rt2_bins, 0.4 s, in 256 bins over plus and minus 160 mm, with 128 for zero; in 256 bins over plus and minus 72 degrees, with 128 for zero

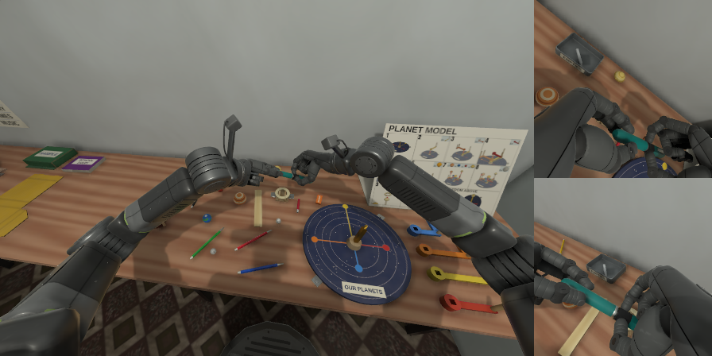R 533 -4 169, -17 57 -80, 94 33 3, 4, tips 18 33 107, 18 59 109, 7 45 63, -10 43 56, -21 42 51. L 513 49 203, 29 -85 -45, -74 -49 46, 7, tips 17 -35 124, 24 -58 125, 6 -56 125, -10 -43 56, -22 -42 51. Head 9 38. Camera 138 13 554, 70 12 -70, 15 -99 -2

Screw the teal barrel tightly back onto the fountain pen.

0 128 128 128 128 128 128 255 128 128 128 128 128 128 128 128 128 128 128 128 128 128 128 128 128 129 169 66 76 255 127 129 129 128 128 128 128 128 128 128 128 128 128 128 128 128 128
